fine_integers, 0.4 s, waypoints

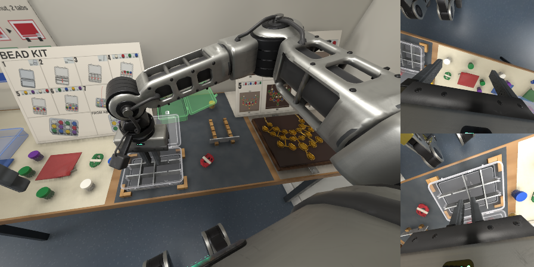R 369 4 64, 0 0 -100, 32 95 0, 16. L 350 283 172, 0 0 -100, 19 98 0, 110. Base. Head -23 49. Camera 112 -31 432, 61 -26 -75, -39 -92 0
36908,446,6397,5156,30972,55,1572,34966,28324,17183,-3076,-31261,31,11000,0,0,0,-4045,8493

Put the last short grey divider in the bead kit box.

37231,-3939,7242,9475,29913,62,2320,34972,28312,17186,-3070,-31275,47,11000,-4,0,1,-4045,8491
